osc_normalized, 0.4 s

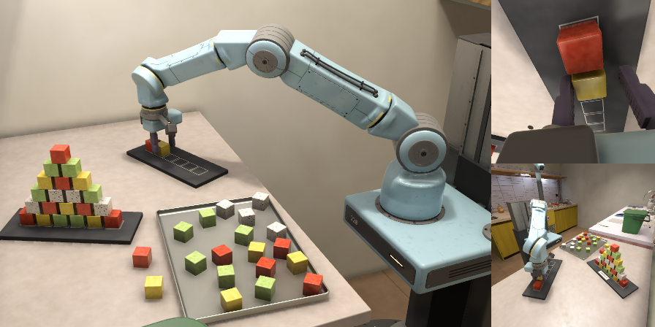R 600 -382 916, 1 0 -100, -90 -44 -1, 46. Base. Camera 865 959 1543, -32 -83 -45, -93 36 0

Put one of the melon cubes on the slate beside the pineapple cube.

[0.024, 0.252, 0.209, -0.006, 0.004, 0.217, -0.28, 0.000, 0.000, 0.000]
